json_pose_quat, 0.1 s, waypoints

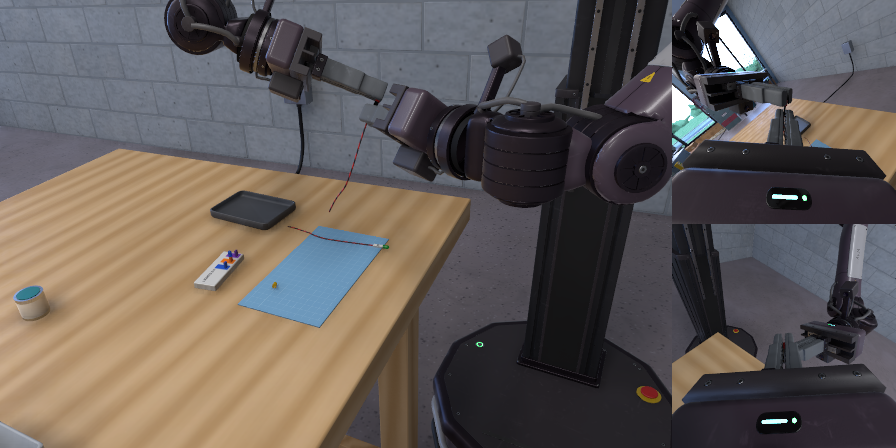R 420 -207 232, -36 84 -41, 76 51 39, 4. L 437 -200 205, -44 -90 -5, -69 37 -62, 2. Camera 964 69 390, -74 -47 -48, -50 86 -7
{"right": {"position": [0.420, -0.207, 0.232], "rotation": [0.379, -0.299, -0.784, -0.392], "gripper": 0.004}, "left": {"position": [0.437, -0.200, 0.205], "rotation": [0.435, 0.161, -0.705, 0.536], "gripper": 0.002}}

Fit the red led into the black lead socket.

{"right": {"position": [0.417, -0.206, 0.234], "rotation": [0.375, -0.301, -0.785, -0.390]}, "left": {"position": [0.436, -0.200, 0.207], "rotation": [0.438, 0.158, -0.703, 0.538], "gripper": 0.003}}
